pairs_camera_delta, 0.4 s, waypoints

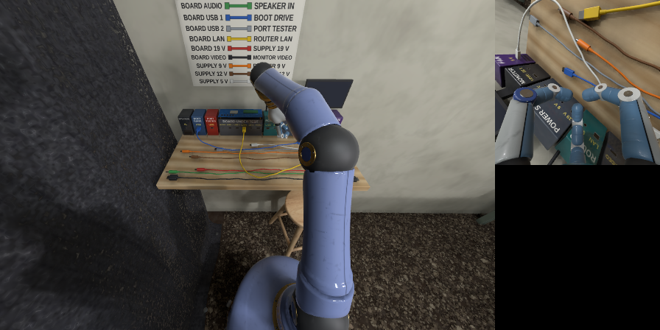R 169 -136 668, 50 50 71, -87 30 39, 17, tips 0 -16 133, 14 8 133, -15 8 133. Base. Head 0 44. Camera 440, 0 -72 -69

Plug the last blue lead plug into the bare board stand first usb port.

position x=+24 y=+18 z=+34 rotation rx=-10.0 ry=-6.1 rz=-10.3 grip=+1 thumb thumb_x=+0 thumb_y=+0 thumb_z=+0 index index_x=+0 index_y=+0 index_z=+0 middle middle_x=+0 middle_y=+0 middle_z=+0 | base forward=+0 left=+0 turn_left=+0.0
